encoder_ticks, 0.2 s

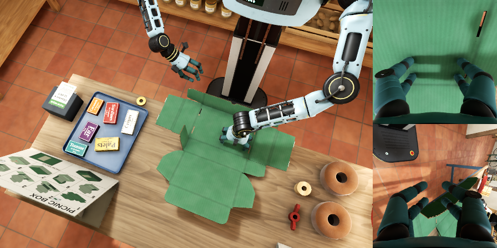R joints -39 66 -14 117 97 -41 -91, 224 -195 927, 2 71 -71, 2 71 71, 26, tips 19 -21 131, 19 21 131, -19 20 131, -19 -21 131. L joints 63 16 -105 72 69 -62 -25, 441 54 876, 0 0 -100, 0 100 0, 80, tips 18 49 131, 19 -47 131, -19 -47 131, -19 49 131. Torso joints 890. Base. Camera 797 9 1960, -31 -15 -94, -35 94 -3
1609,2796,1884,3382,3156,1587,1010,26,19,-21,131,19,21,131,-19,20,131,-19,-21,131,2760,2227,856,2868,2836,1343,1763,80,18,49,131,19,-47,131,-19,-47,131,-19,49,131,890,0,0,2048

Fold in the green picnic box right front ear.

1675,2751,1842,3335,3136,1555,1006,18,19,-16,131,19,17,131,-19,15,131,-19,-15,131,2747,2217,851,2843,2833,1355,1754,78,18,47,132,19,-46,131,-19,-47,131,-19,48,131,888,0,0,2048
